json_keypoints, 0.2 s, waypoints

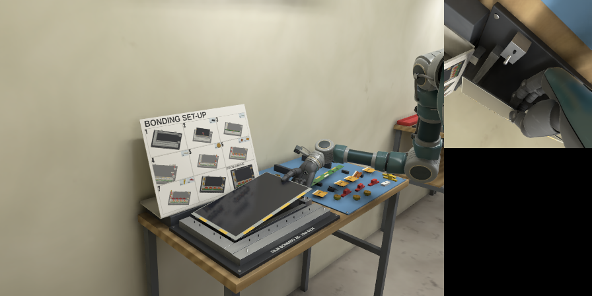R 421 -349 85, 77 61 18, 16 10 -98, 0, tips 15 45 123, 24 55 123, 6 57 124, -10 43 56, -22 42 51. Base. Camera 693 796 565, -5 -95 -30, -100 5 1
{"arm": {"points": [328.3, -421.5, 63.1, 419.4, -349.6, 95.1, 422.5, -347.5, 75.4], "thumb": [15.2, 44.5, 122.7], "index": [23.7, 55.5, 122.6], "middle": [6.3, 56.9, 123.8], "ring": [-10.5, 42.8, 56.1], "little": [-21.9, 42.1, 51.0]}, "base": [0.0, 0.0, 0.000]}

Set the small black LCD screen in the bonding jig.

{"arm": {"points": [329.5, -419.9, 59.1, 420.2, -348.2, 92.7, 423.5, -346.0, 73.0], "thumb": [16.7, 79.5, 100.7], "index": [21.7, 49.5, 121.1], "middle": [4.3, 35.9, 111.3], "ring": [-10.7, 43.1, 56.0], "little": [-21.5, 41.9, 51.2]}}
